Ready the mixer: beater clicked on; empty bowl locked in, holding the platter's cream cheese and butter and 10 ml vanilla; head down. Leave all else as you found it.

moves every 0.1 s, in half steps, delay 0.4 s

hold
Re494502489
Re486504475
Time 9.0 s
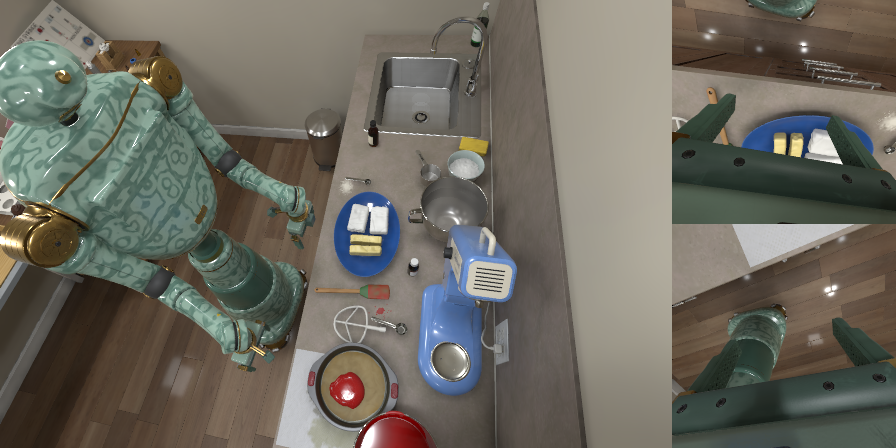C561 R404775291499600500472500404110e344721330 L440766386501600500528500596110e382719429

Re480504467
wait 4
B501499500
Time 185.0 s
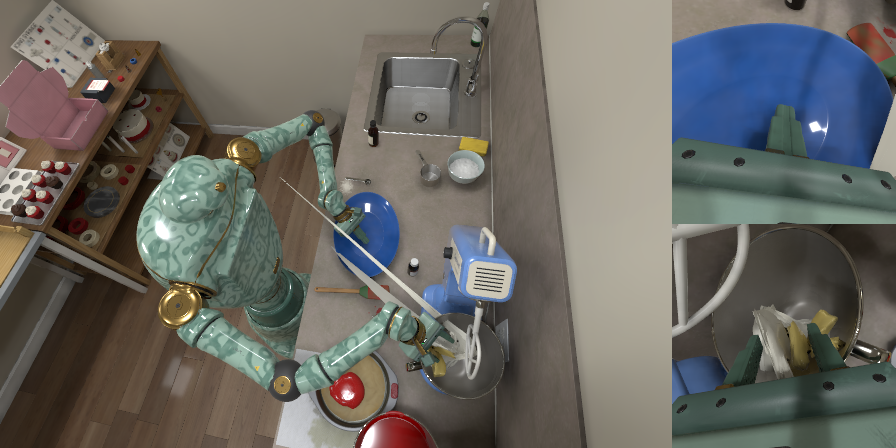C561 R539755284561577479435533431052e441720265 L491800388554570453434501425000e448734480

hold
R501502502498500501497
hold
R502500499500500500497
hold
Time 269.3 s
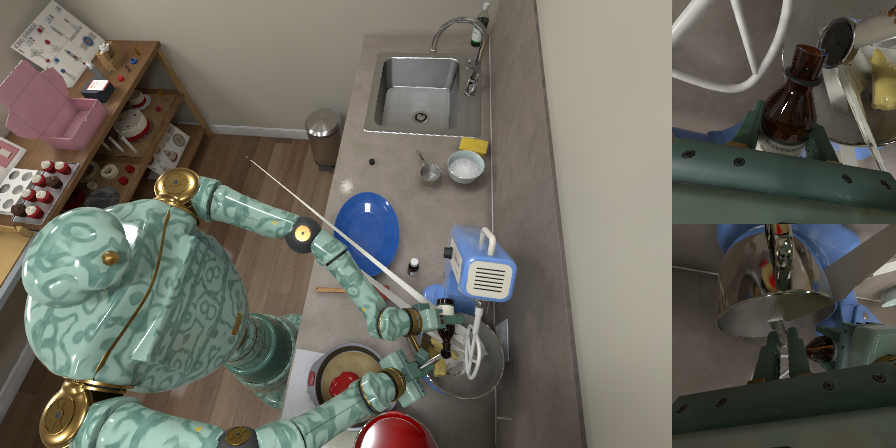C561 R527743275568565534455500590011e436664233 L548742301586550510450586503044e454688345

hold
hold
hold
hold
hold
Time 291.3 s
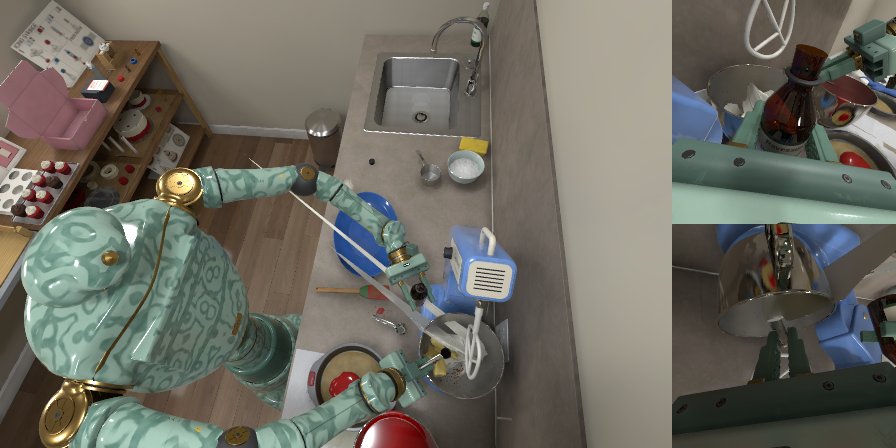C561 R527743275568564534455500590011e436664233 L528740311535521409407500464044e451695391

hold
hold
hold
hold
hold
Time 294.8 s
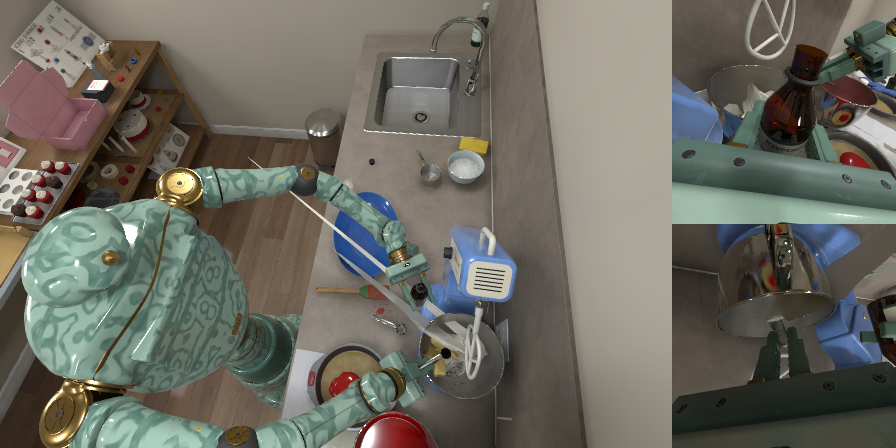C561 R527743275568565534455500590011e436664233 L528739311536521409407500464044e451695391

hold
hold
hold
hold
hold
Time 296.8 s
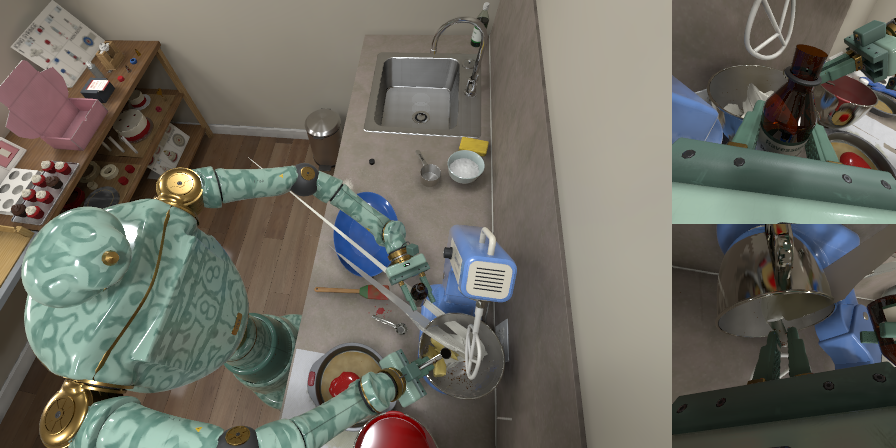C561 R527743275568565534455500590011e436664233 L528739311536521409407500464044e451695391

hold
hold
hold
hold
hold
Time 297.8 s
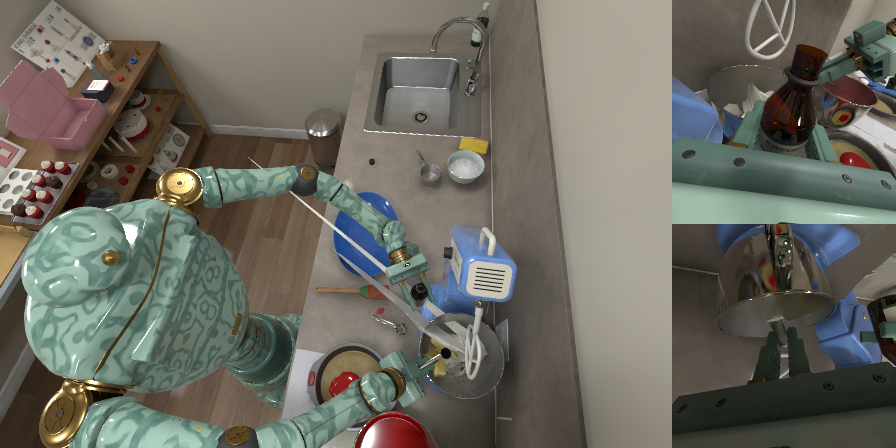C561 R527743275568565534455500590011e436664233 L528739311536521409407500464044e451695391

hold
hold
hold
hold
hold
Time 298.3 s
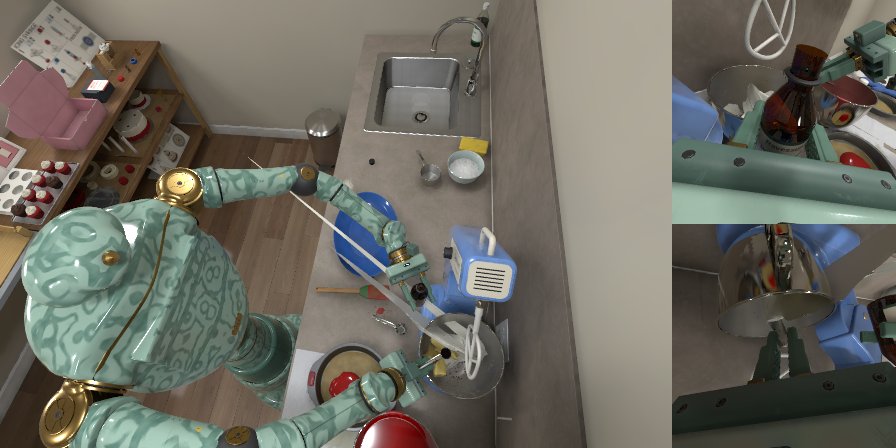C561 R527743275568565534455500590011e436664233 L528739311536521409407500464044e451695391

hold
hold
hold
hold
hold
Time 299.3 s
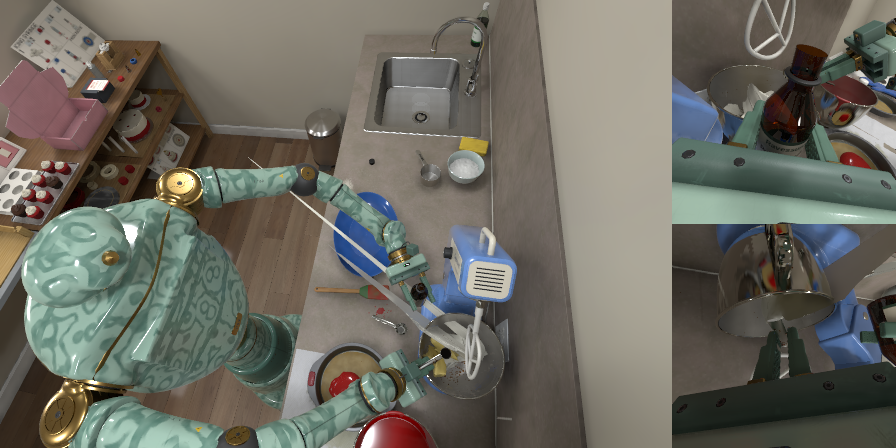C561 R527743275568565534455500590011e436664233 L528739311536521409407500464044e451695391

hold
R495498506516514508500 L500500500508494497500
R493496513533532517500 L503502500515488493500
R493494520549546525500 L506500501517486492500
R492490526560556529500 L506500501517488492500
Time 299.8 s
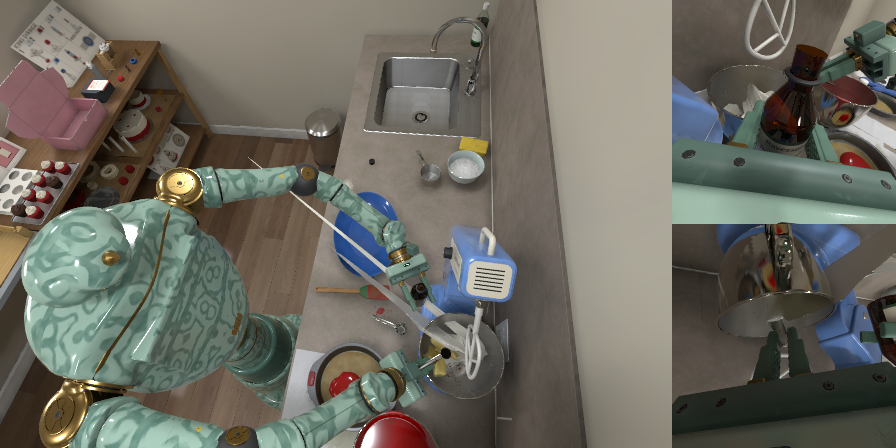C561 R527743275568565534455500590011e436664233 L528739311536521409407500464044e451695391

R496488528568564533500e495524481 L506502501520488493500
R501482527572568535500e494542472 L504502502520486493500
R505480524575568536500e494542479 L506500501517486492500
R507476520575568536500e497534490 L504502502517488492500
R512474516572568535500 L504502502520488493500
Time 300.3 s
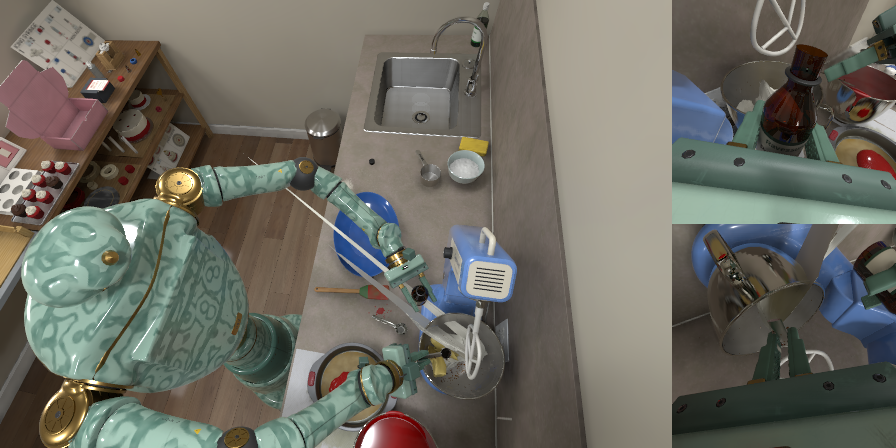C561 R525742280568565534502452588011e436666231 L530740311547531417412512454044e451692395

R517474512570566535500 L504500502520486493500
R518476507567562532500 L506500501518486494500
R517480502560556529500 L506500501517488492500
R513484497548544524500 L504500502518488491500
R510488497536532518500 L504500502520486493500
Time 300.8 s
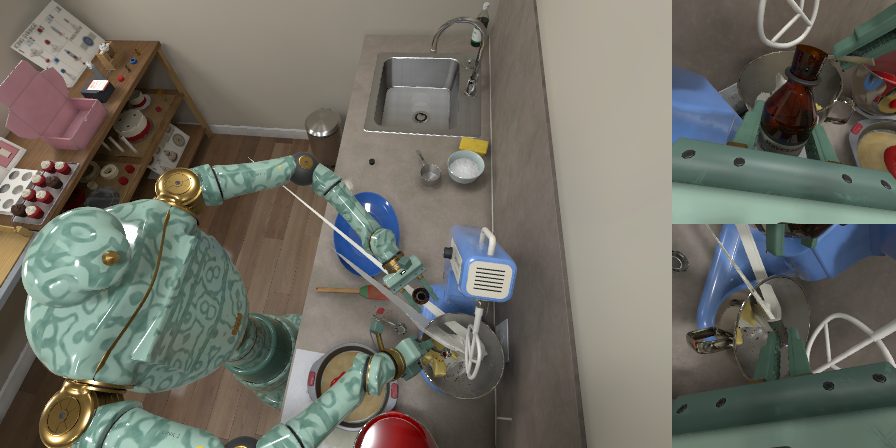C561 R528736285568565534561424521011e435674229 L531741312559541430419526447044e452689396

R505492496520518510500 L503498500518486494500e507490487
R500496500507506502500 L504498502518488494500
L504500502520488493500
L504498502518486491500
R499498498500500500500 L504500502517486492500
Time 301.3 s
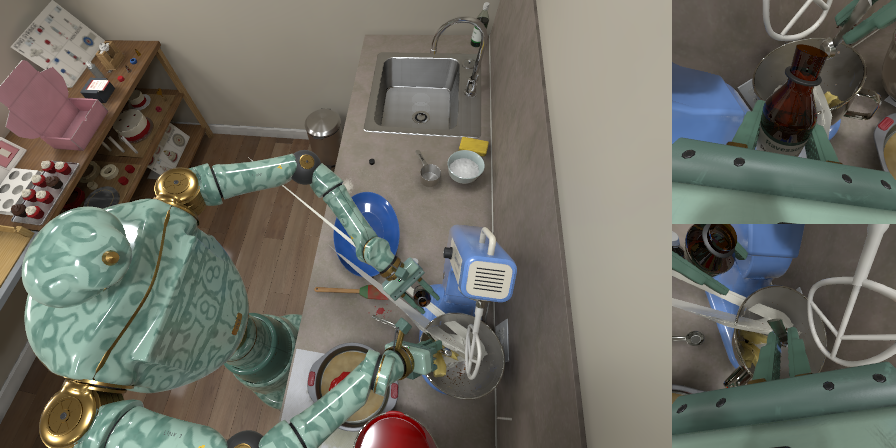C561 R532732285568565534573440468011e435677230 L533741312569547445428540443044e454685393

R497500500495496496500 L504498502517488492500
R488508501469472483500 L504498502520488493500
R480516503443446471500e498484491 L502496503518488494500
R479520499428434465500 L501496502512492496500
R478522494424430463500 L498498501503496498500
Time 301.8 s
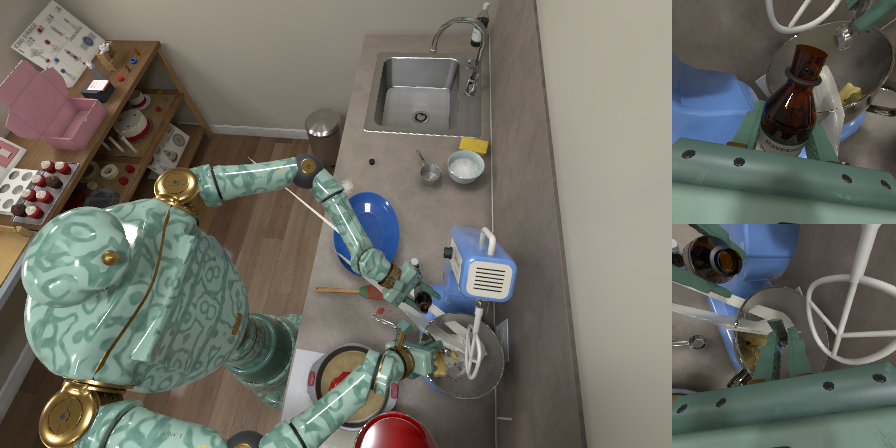C561 R532733285569564534573439469011e435677230 L535742313578549462438554444044e455684388

R482524489424430463500
R485524484425430464500
R489522478426430463500
R492518476426430463500
R497514472426434463500e499492496
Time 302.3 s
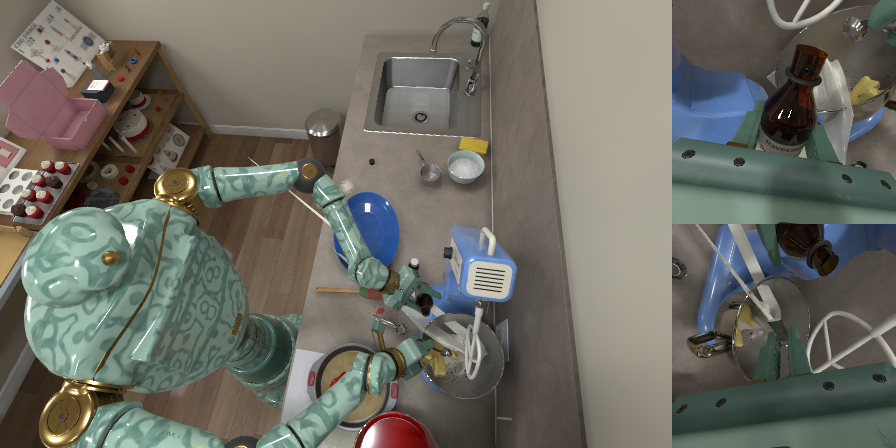C561 R527738284569564534545426550011e435673228 L535742313582549471443561445044e456684385

R501508472430438465500e497508487
R505506474440444471500e495510486
R506502478451452475500e498502494
R505500486469472483500e499498498
hold
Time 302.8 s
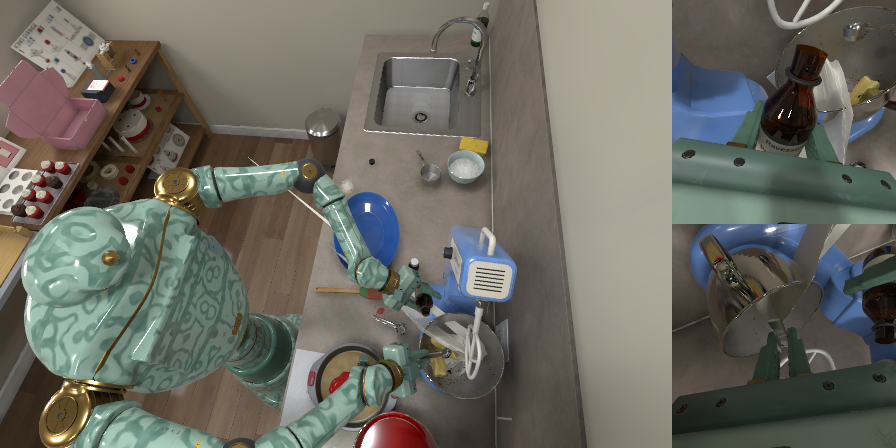C561 R526743278569565534478474594011e434670227 L535742313582549470443561445044e456684385

hold
hold
hold
hold
R498498501 L499498498
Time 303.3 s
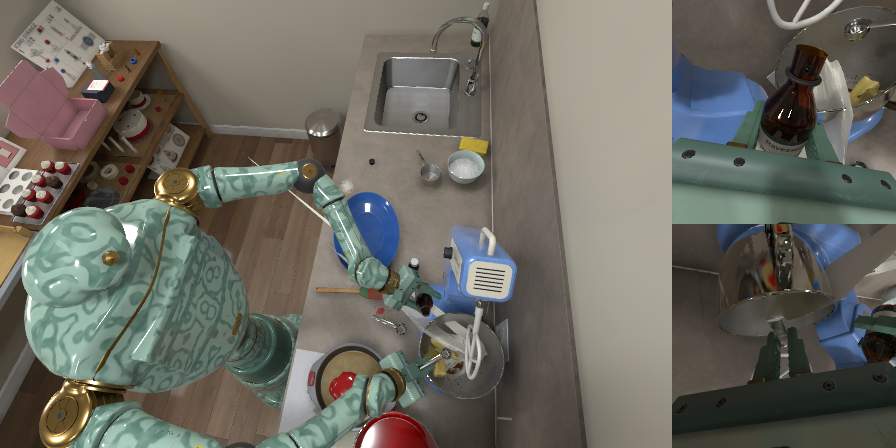C561 R527743275569564534456500590011e434671226 L535742313582549470443561445044e456684385

R500498503500498500500
L499500498
R498498501
hold
hold
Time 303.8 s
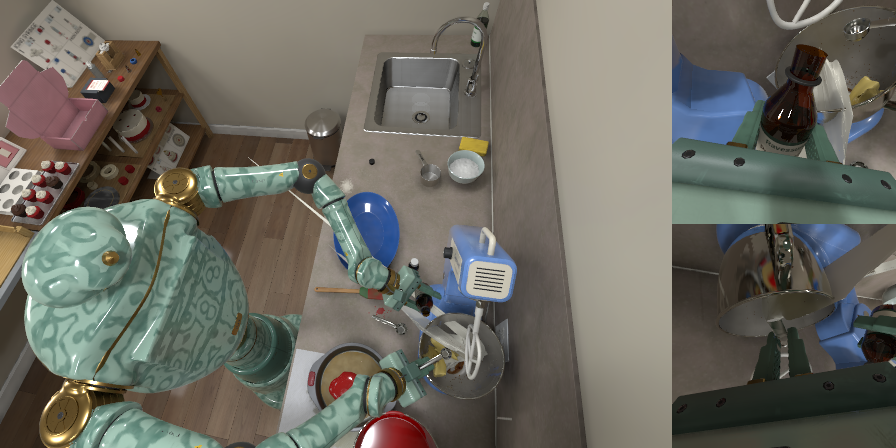C561 R527743275569564534455500590011e434670227 L535742313582549470443561445044e456684385

hold
hold
hold
hold
L508500491514500499500
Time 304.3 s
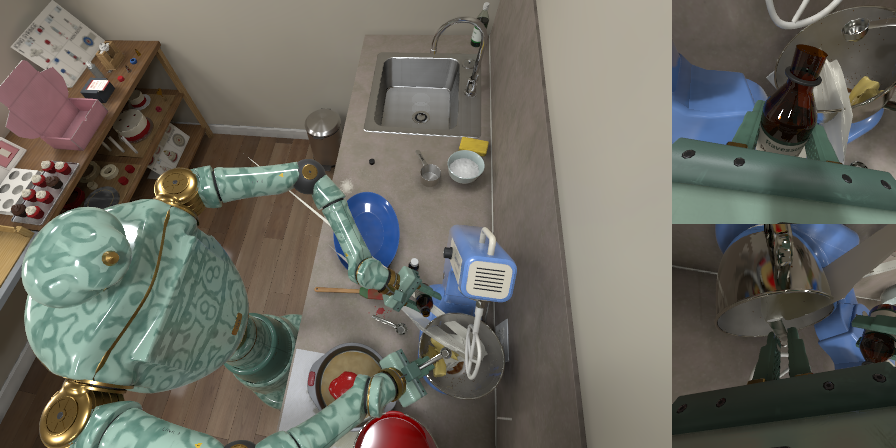C561 R527743275568564535455500589011e434670227 L535742313582549470443561445044e456684385

L520502480528500497500
L525502473534500495500
L523502475535500496500
L522502476533498497500
L522500476532498496500
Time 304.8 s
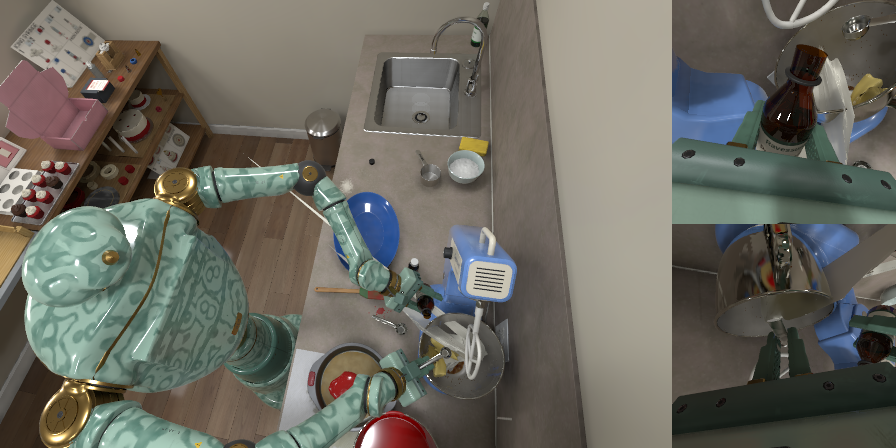C561 R527743275568564534455500589011e434670227 L537742311582551475444567451044e458683380

L522500476532500496500
L522500476533500497500
L520500477530500497500
L517498482528500497500
L508496491522500496500
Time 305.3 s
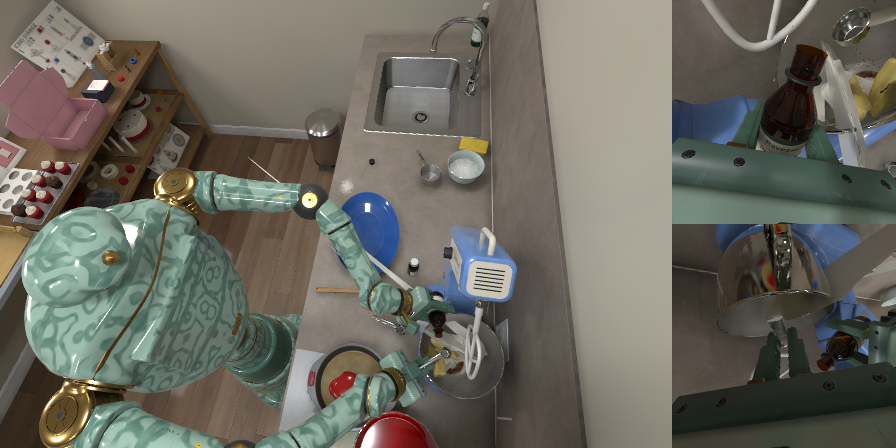C561 R527743275568564534455500589011e435670227 L544744304584553491447580473044e459682360

L500494497518500497500
L498492501514500499500
L498492501514500499500
L500494503513500497500
L498494501512500499500
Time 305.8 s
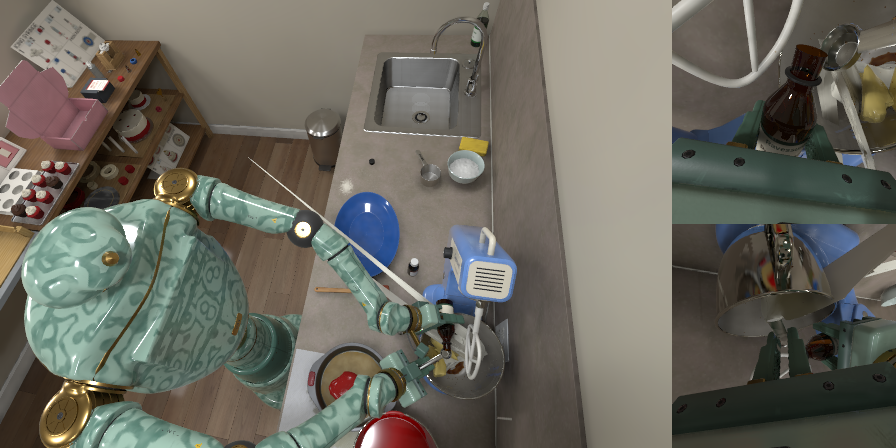C561 R527743275568564535455500589011e435670227 L548744301586551503449586493044e455685346

L498494501507500500500
hold
hold
hold
hold
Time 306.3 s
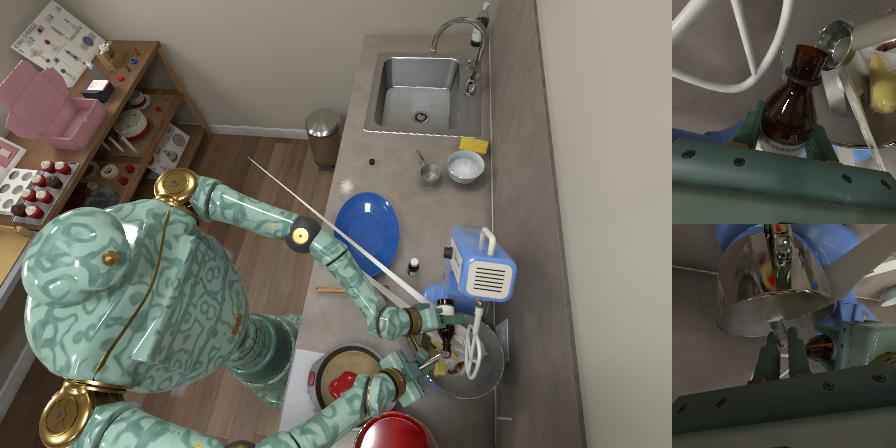C561 R527743275568564535455500589011e434670227 L548743301586550509450586502044e454685343

hold
hold
hold
L500498500502500499500
hold
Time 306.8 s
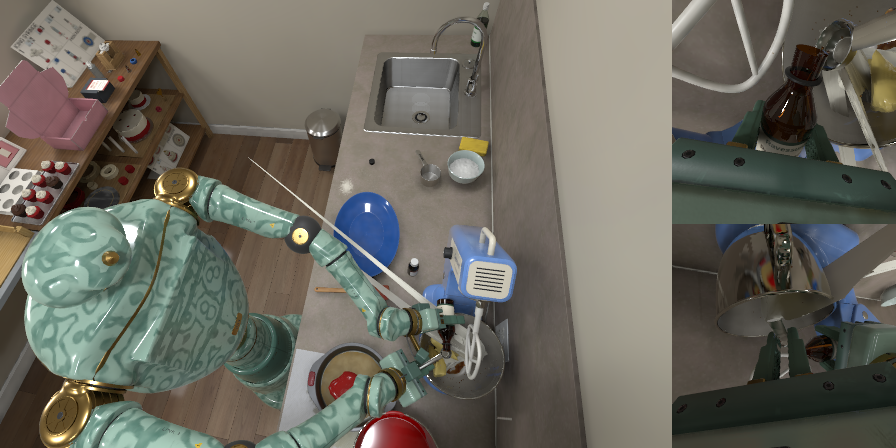C561 R527743275568564535455500589011e434670227 L548743301586550509450586502044e454685343

hold
hold
hold
L497496500
hold
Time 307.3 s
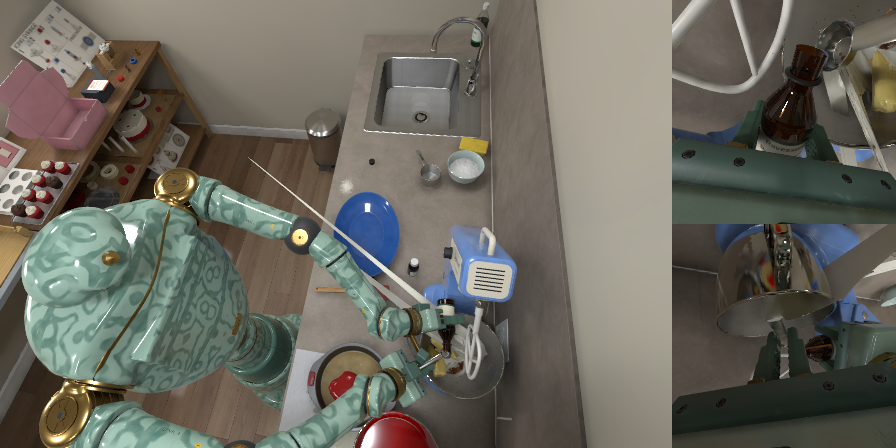C561 R527743275568564535455500589011e434670227 L548743301586550509450587503044e454685343

hold
hold
L498498501503500500500
hold
hold
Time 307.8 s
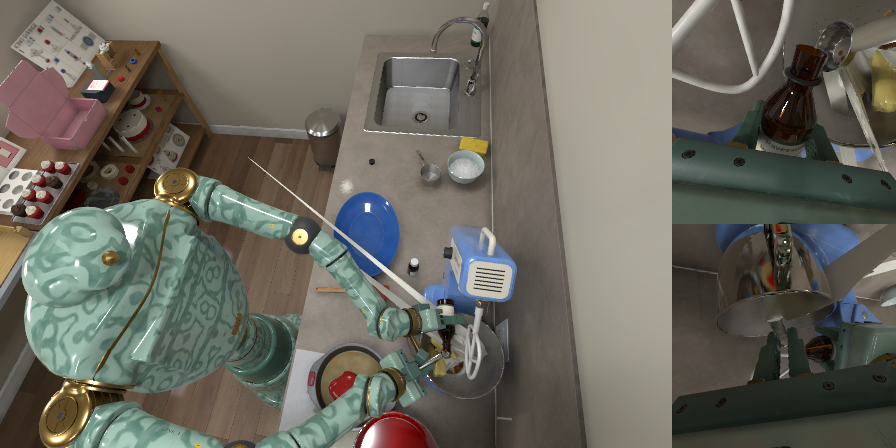C561 R527743275568564535455500589011e434670227 L548742301586550509450587503044e454685343

hold
hold
hold
hold
hold
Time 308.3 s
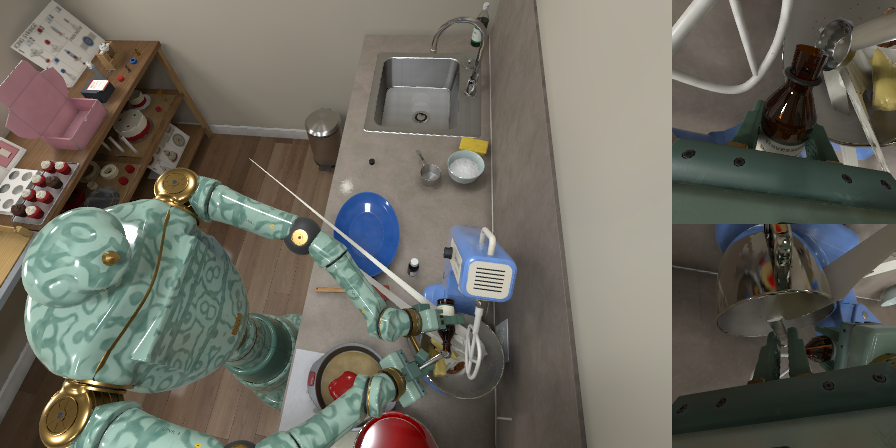C561 R527743275568564535455500589011e434670227 L548742301586550510450586504044e454685343

L498496501
hold
hold
hold
hold
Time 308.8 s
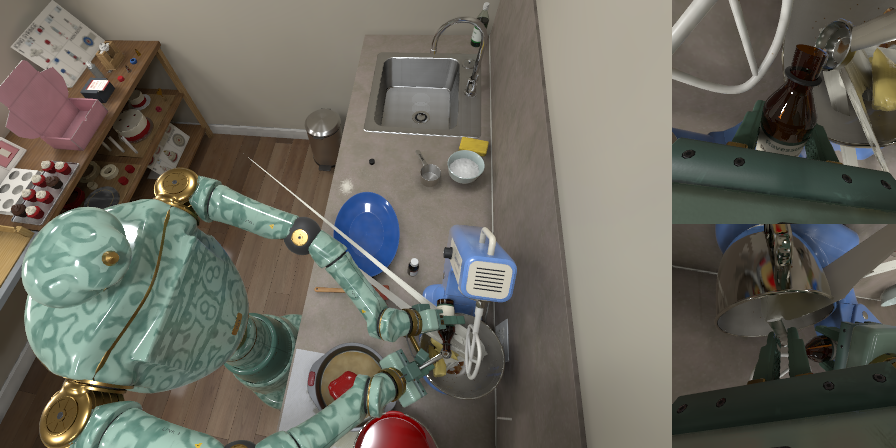C561 R527743275568564535455500589011e434670227 L548742301586550510450586504044e454685343

hold
hold
L499498498502500499500
hold
L497498500
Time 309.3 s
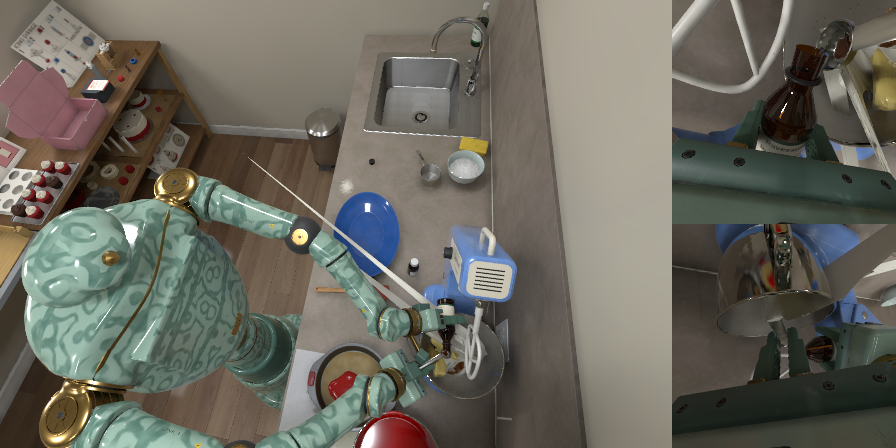C561 R527743275568564535455500589011e434670227 L548742301586550510450586504044e454685343

hold
hold
hold
hold
hold
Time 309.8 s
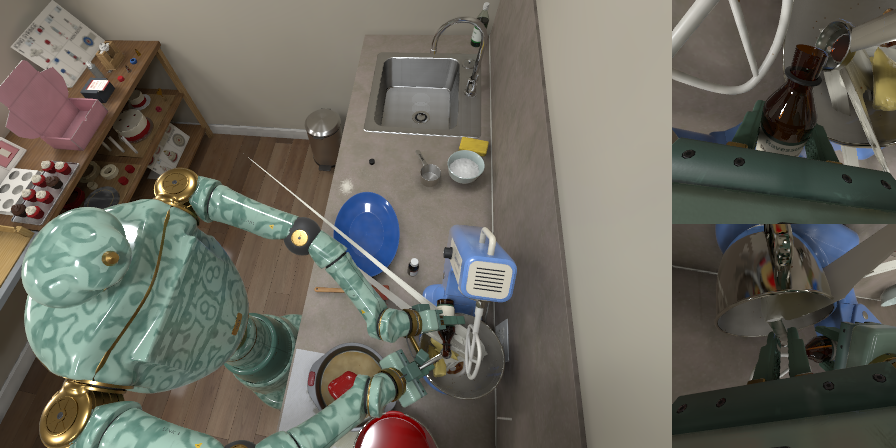C561 R527743275568564535455500589011e434670227 L548742301587549510450587504044e454685343

hold
hold
hold
hold
hold
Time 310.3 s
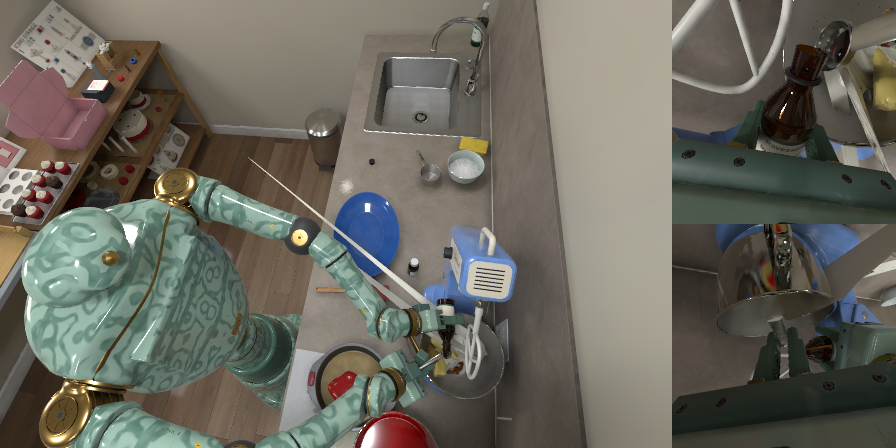C561 R527743275568564535455500589011e434670227 L548742301587549510450587504044e454685343

hold
hold
hold
hold
hold
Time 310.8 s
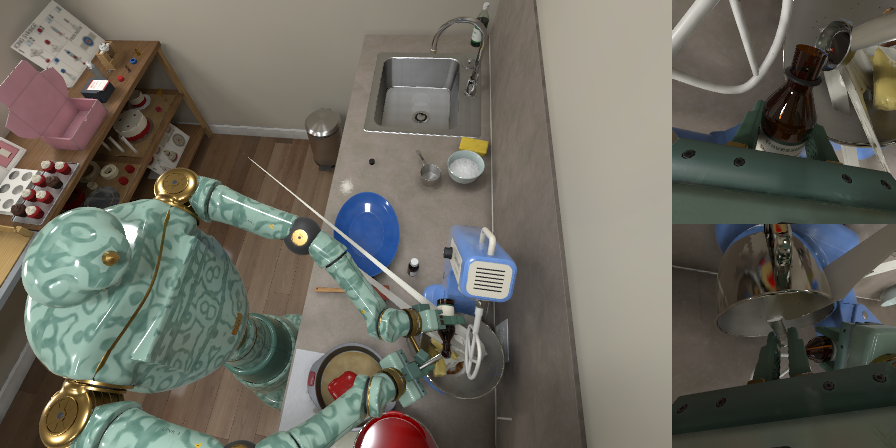C561 R527743275568564535455500589011e434670227 L548742301587549510450587504044e454685343

L499516496468500504500
L496530495438500507500
L483520513438500507500
L467500533449500506500
L459486542454500505500
